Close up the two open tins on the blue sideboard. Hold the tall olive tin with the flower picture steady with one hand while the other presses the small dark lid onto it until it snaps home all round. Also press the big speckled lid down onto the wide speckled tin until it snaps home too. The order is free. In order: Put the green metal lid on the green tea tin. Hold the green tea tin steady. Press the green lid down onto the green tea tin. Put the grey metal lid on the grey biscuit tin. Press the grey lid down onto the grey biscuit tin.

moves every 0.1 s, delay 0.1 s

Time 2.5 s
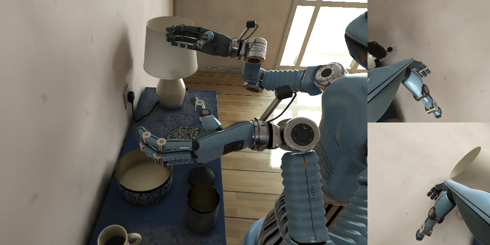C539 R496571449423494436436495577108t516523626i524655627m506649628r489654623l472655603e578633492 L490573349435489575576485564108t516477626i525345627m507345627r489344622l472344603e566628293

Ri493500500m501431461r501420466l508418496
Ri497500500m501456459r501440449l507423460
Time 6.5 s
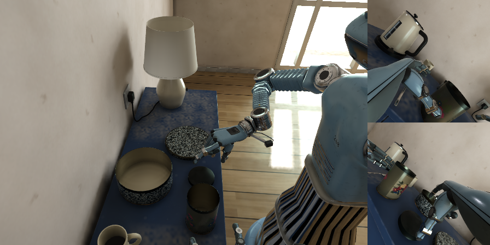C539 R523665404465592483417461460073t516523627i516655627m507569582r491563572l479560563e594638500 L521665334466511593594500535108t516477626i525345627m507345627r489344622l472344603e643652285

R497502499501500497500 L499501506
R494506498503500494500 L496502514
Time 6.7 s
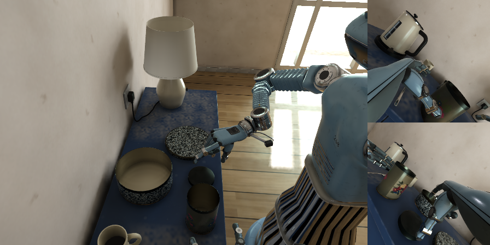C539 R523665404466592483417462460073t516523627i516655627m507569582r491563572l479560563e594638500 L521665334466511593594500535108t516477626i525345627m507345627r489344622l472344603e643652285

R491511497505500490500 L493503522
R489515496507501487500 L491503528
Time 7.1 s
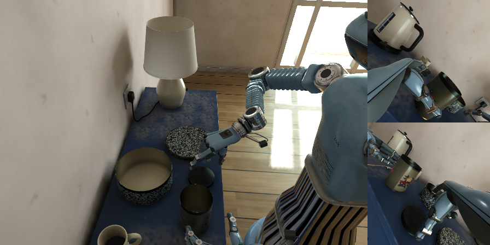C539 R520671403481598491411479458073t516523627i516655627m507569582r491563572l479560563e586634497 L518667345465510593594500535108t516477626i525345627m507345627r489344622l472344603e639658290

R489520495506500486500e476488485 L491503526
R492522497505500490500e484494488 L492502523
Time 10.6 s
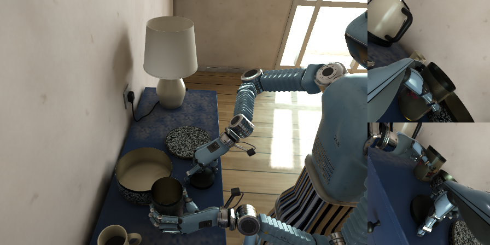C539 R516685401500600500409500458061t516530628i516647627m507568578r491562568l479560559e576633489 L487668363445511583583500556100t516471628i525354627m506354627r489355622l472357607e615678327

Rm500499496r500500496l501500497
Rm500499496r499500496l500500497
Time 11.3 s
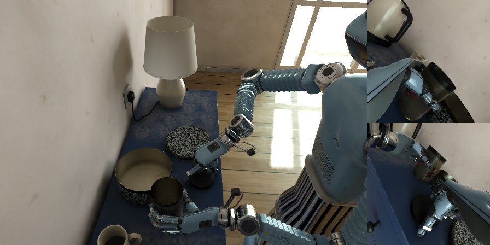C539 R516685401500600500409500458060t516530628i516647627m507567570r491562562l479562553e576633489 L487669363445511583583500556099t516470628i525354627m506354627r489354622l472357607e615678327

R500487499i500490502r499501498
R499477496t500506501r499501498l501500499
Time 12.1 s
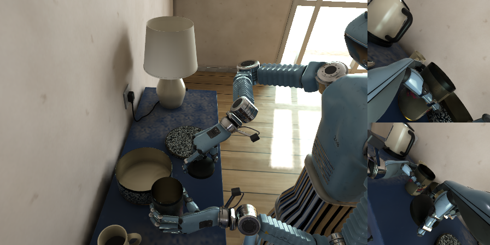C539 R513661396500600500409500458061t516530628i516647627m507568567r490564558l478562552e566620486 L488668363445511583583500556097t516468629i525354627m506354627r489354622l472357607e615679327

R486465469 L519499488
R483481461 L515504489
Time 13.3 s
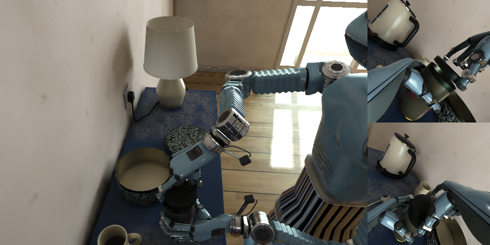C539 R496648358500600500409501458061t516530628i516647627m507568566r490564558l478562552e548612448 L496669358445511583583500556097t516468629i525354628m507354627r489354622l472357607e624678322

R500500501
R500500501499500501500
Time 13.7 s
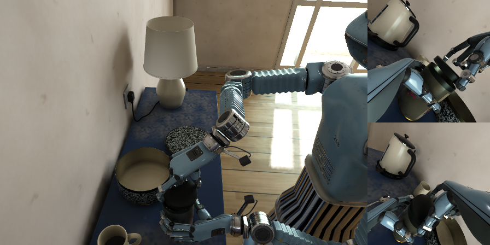C539 R496648359500600500409500458061t516530628i516647627m507568566r490564558l478562552e549613449 L496669358445511583583500556097t516468629i525354628m507354627r489354622l472357607e624678322

R503505502497500506500
R503506501497500505500
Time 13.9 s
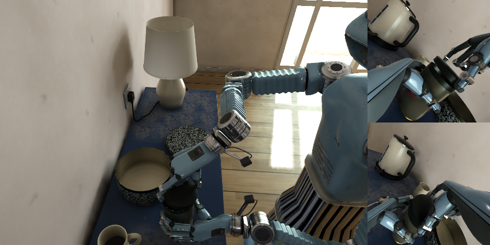C539 R496649359495600498410495458061t516530628i516647627m507568566r490564558l478562552e549615450 L496669358445511583583500556097t516468629i525354628m507354627r489354622l472357607e624678322

R500504500498500504500
R497501499
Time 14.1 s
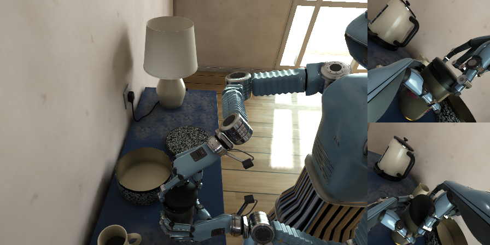C539 R496650359491600495410490458061t516530628i516647627m507568566r490564558l478562552e550617452 L496669358445511583583500556097t516468629i525354628m507354627r489354622l472357607e624678322

R495500498
R496500497501500499500
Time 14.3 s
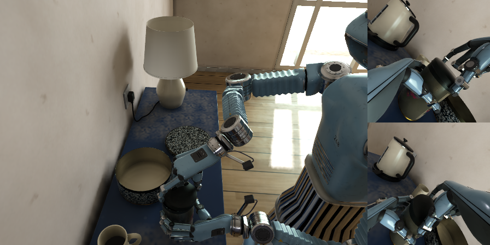C539 R496651359490599495410488458061t516530628i516647627m507568566r490564558l478562552e550618452 L496669358445511583583500556097t516468629i525354628m507354627r489354622l472357607e624678322

R497501498502500496500
R497502499503500494500
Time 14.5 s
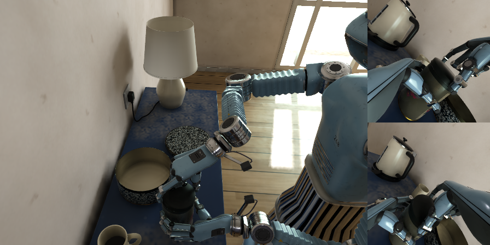C539 R495651358490599495410489458061t516530628i516646627m507568566r490564558l478562552e550617451 L496669358445511583583500556097t516467629i525354627m507354627r489354622l472357607e624678322

R497503499503500494500
R498503499503500494500
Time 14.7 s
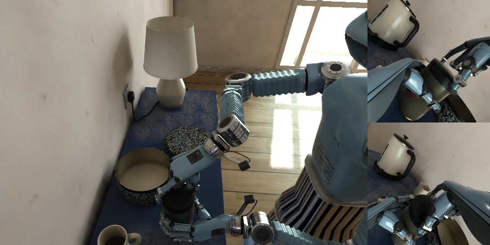C539 R494652358495600498410495458061t516530628i516646627m507568566r490564558l478562552e549616449 L496668358445511583583500556097t516467629i525354627m507354627r489354622l472357607e624678322

R500503500
R501502500e500498501
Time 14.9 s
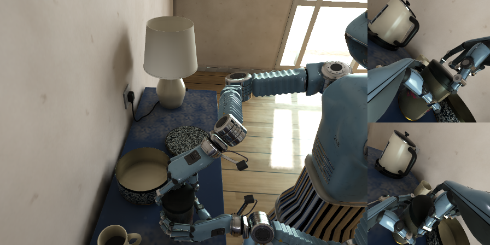C539 R494652358500600500409500458061t516530628i516646627m507568566r490564558l478562552e549615448 L496668358445511583583500556097t516467629i525354628m507354627r489354622l472357607e624678322

R502502501e500499502
R501500500e500499502
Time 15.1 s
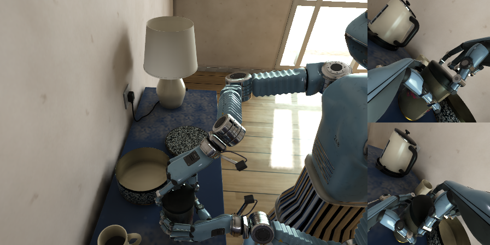C539 R494653358501600500409501458061t516530628i516646627m507568566r490564558l478562552e549614448 L496669358445511583583500556097t516467629i525354628m507354627r489354622l472357607e624678322

hold
hold
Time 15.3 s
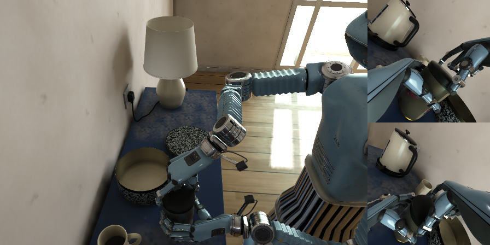C539 R494653358501600500409501458061t516530628i516646627m507568566r490564558l478562552e549614448 L496669358445511583583500556097t516467629i525354628m507354627r489354622l472357607e624678322

Rt499504501i501493502r500501499l500500499
Rt500501500i501498501r500500499l500500499
Rt500500499i500501500r500499500l500500501
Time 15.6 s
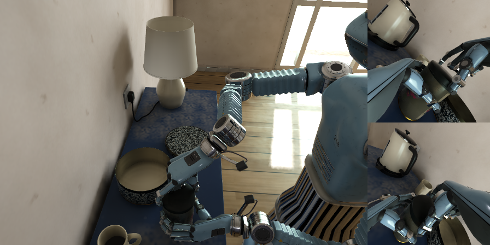C539 R494653358501600500409501458061t515530628i516646627m507568566r490564558l478562551e549614448 L496669358445511583583500556097t516467629i525354628m507354627r489354622l472357607e624678322

Rt501497498i500503500r500500501l501500501
Rt501495498i500505500
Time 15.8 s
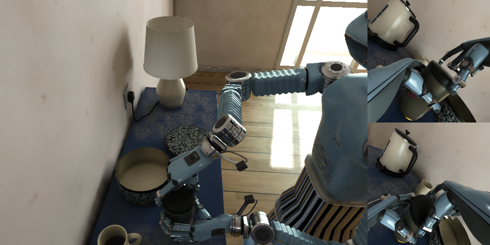C539 R494653358501600500409501458062t515529628i516647627m507568566r490564558l478562551e549614448 L496669358445511583583500556097t516467629i525354628m507354627r489354622l472357607e624678322

Rt501492498i500509500m500500507r500498504l502498504
Rt500495499i500505500m500499510r500499508l501499504
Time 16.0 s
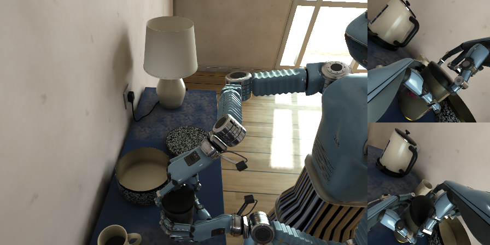C539 R494653358501600500409500458065t516527627i516650627m507568566r490564559l478562552e549614448 L496669358445511583583500556097t516467629i525354628m507354627r489354622l472357607e624678322

Rm500500510r500501506l501499507
Rt500496499m500501507r500500504l501500505
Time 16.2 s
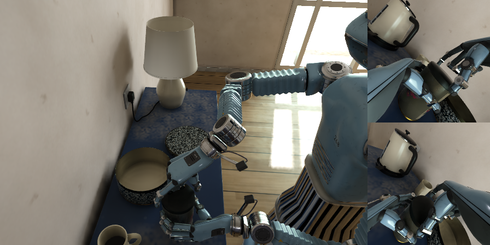C539 R494653358501600500409501458069t516526627i516656627m507568573r491562563l479561555e549614448 L496669358445511583583500556097t516467629i525354628m507354627r489354622l472357607e624678322

R500497500m500501505r500500503l501500505
R500494501m500501503r500500503l501500502
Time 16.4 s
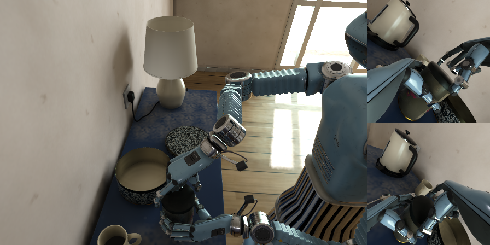C539 R494653358501600500409501458069t516526627i516655627m507568578r491563566l479560559e549614448 L496669358445511583583500556097t516467629i525354628m507354627r489354622l472357607e624678322

R501490501r500500503l501500502
R503487502r500500503
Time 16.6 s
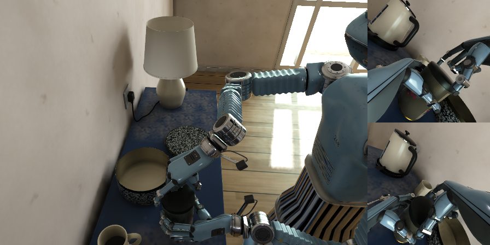C539 R494652358501600500409501458071t516525627i516655627m507569581r491563568l479560561e549613448 L496669358445511583583500556097t516467629i525354628m507354627r489354622l472357607e624678322

R511487506
R520490511
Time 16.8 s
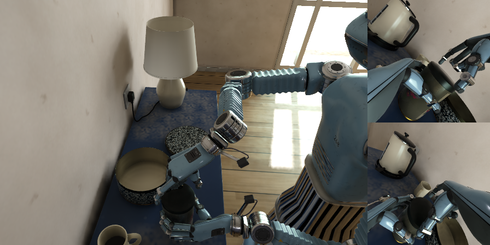C539 R495649358500600500409500458071t516525627i516655627m507569581r491563570l479560562e548612448 L496669358445511583583500556097t516467629i525354628m507354627r489354622l472357607e624678322

R527497514
R529503514500500500500
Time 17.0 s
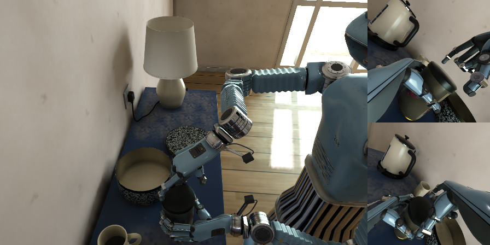C539 R499647361500600500409500458071t516525627i516655627m507569581r491563571l479560562e549612451 L496669358445510583583500556097t516467629i525354628m507354627r489354622l472357607e624678322

R524508511
R515511507
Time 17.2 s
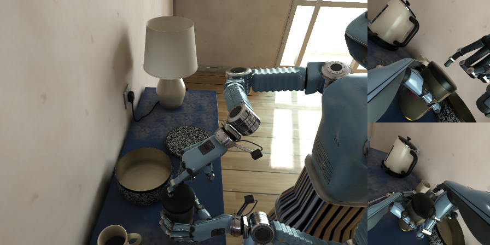C539 R505647364500600500409500458071t516525627i516655627m507569581r491563571l479560562e550613455 L496669358445511583583500556097t516467629i525354628m507354627r489354622l472357607e624678322

R508513504
R503513502e501504503
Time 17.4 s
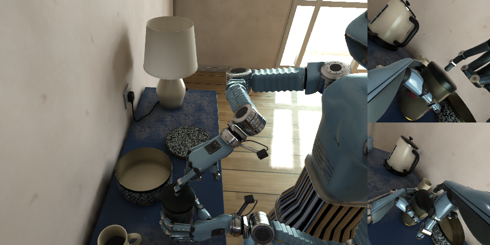C539 R509650365500600500409500458071t516525627i516655627m507569581r491563571l479560562e551615457 L496669358445511583583501556097t516467629i525354628m507354627r489354622l472357607e624678322

R502513501
R502515501
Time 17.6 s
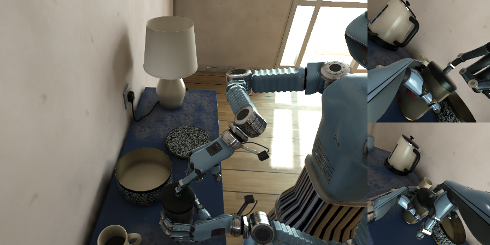C539 R510651365499600499409499458072t516525627i516657626m507569581r491563571l479560562e551616458 L496669358445511583583501556097t516467629i525354628m507354627r489354622l472357607e624678322

R502518501i501497503
R501520501
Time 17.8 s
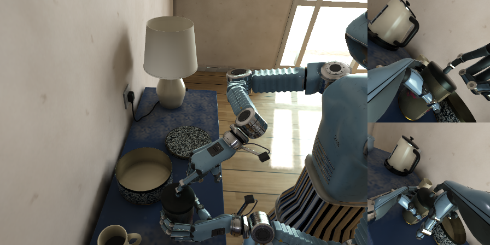C539 R510652365497600498410496458072t516525627i515658625m507569581r491563571l479560562e551617458 L496669358445511583583501556097t516467629i525354628m507354627r489354622l472357607e624678322

Ri502494504
Ri502493505 Li499506501m500504500r501503501
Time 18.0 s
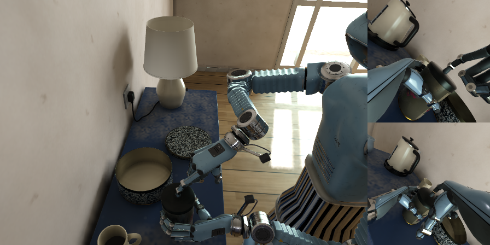C539 R510653365495600497410494458073t516525627i515660625m507569581r491563571l479560562e552618459 L496668358445511583583501556097t516467629i525354627m507353627r489354622l472357607e623678322

R499517501i502492505
Ri502491506 L500500501
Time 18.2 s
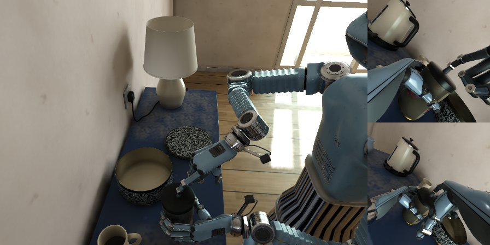C539 R510653365494600497410493458073t516524627i515659625m507569581r491563571l479560562e552619459 L496669358445511583583501556097t516467629i525354627m507353627r489354622l472357607e623678322

R499514501t500499500i503490506 Lt500497500i499505501m500503500r500502500
R498498501 Lt500499500i500502500m500501500r500501500
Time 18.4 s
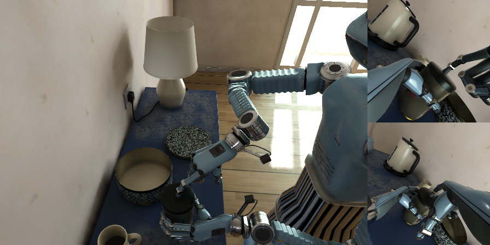C539 R511653366493600496410492458074t516524626i515659625m507569581r491563571l479560562e552619459 L496669358444511582583501556097t516467629i525354627m507353627r489354622l472357607e623678322

R498480501i503489506 Lt500500501i500499500m500499500r500499500l500499500
R499464505503500495500i501490504 Lt501499499i500497500m500497500r500497500l500498500
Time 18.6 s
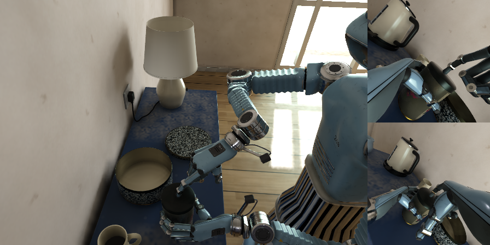C539 R510652366495600497409495458074t516523626i517658627m507569581r491563571l479560562e552618459 L496669358445511583583501556098t516468628i525354627m507353627r489354622l472357607e624678322

R498458514501500499500i499500499e498471511 L501499499t500504498i500494500m500494500r500496500l501498501
R496475532499500501500i499505497e508484531 L505496494t500512496i500493500m500493500r500492500l500488496
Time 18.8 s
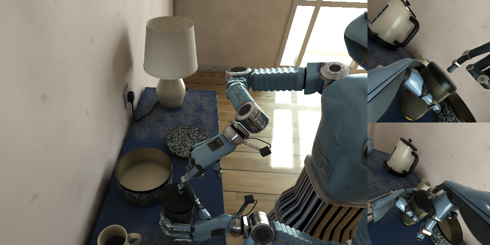C539 R510645366498600499409498458070t516523626i518649631m507569581r491563571l479560562e550613459 L496669358444511582583500556099t516468629i525352627m507352627r489353622l472356607e624678322

R493494547498499503500i499506497e519500549 L509491486t500512497m500495500r500493500l500491498
R493508555497499504500i499504498e527509556 L514481479498500500500t500506499
